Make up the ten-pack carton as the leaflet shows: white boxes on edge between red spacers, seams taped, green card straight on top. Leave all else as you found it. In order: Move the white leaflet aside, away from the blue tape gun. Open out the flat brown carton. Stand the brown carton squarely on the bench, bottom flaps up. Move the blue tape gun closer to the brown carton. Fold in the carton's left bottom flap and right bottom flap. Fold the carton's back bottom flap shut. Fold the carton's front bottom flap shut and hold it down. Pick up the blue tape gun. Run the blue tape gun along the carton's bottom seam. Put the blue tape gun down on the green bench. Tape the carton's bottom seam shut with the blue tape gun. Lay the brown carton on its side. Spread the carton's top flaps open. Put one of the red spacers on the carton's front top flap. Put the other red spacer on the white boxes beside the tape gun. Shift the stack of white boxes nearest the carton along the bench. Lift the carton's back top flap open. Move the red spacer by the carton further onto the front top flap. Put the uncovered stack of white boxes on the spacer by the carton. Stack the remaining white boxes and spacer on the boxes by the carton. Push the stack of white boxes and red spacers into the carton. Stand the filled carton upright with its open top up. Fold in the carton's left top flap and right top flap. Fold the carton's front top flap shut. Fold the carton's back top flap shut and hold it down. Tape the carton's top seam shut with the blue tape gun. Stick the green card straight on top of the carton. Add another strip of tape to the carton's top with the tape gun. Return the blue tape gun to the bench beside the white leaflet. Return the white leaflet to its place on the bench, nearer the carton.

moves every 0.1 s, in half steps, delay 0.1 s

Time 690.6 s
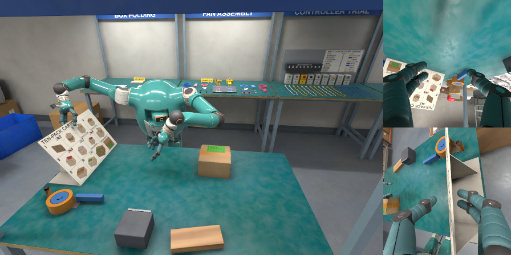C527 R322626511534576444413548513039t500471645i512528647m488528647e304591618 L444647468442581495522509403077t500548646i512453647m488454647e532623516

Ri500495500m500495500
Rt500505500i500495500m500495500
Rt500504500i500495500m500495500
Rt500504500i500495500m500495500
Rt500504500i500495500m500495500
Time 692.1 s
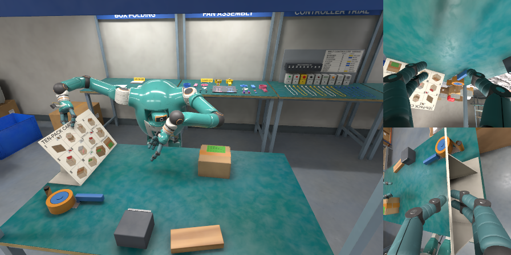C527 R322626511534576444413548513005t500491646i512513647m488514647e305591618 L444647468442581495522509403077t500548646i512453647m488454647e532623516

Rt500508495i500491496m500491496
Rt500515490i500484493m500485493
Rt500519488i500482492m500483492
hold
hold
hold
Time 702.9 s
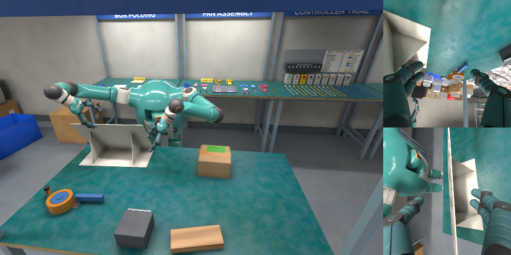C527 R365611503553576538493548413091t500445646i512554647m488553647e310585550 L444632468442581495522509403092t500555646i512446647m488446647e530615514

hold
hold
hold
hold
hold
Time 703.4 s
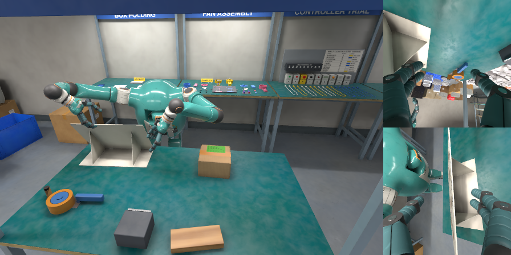C527 R365611503553576538493548413091t500445646i512554647m488553647e310585550 L444632468442581495522509403092t500555646i512446647m488446647e530615514

done
